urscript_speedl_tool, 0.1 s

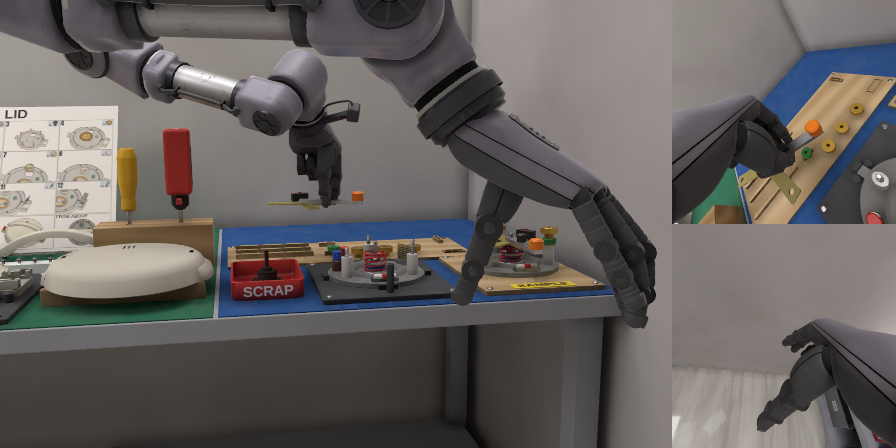R 151 140 492, 0 100 0, 95 0 -30, 96, tips 15 -12 123, 26 105 124, 5 106 125, -16 106 122, -40 102 103. L -15 152 1141, 2 100 7, -21 7 -98, 8, tips 15 -35 123, 21 -58 125, 5 -58 125, -12 -43 56, -28 -40 51. Base. Camera 253, 0 17 99, 100 1 0

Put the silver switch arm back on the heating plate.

speedl(in_tool([0.000, 0.000, 0.000, 0.00, 0.00, 0.00]), a=5) # right
rq_move(0) # right
set_thumb([0.000, 0.000, 0.000]) # right
set_index([0.000, 0.000, 0.000]) # right
set_middle([0.000, 0.000, 0.000]) # right
set_ring([0.000, 0.000, 0.000]) # right
set_little([0.000, 0.000, 0.000]) # right
speedl(in_tool([0.134, 0.139, -0.011, 0.00, 0.07, 1.22]), a=5) # left
rq_move(255) # left
set_thumb([0.000, 0.000, 0.000]) # left
set_index([0.000, 0.000, 0.000]) # left
set_middle([0.000, 0.000, 0.000]) # left
set_ring([0.000, 0.000, 0.000]) # left
set_little([0.000, 0.000, 0.000]) # left
set_base([0.000, 0.000, 0.00])
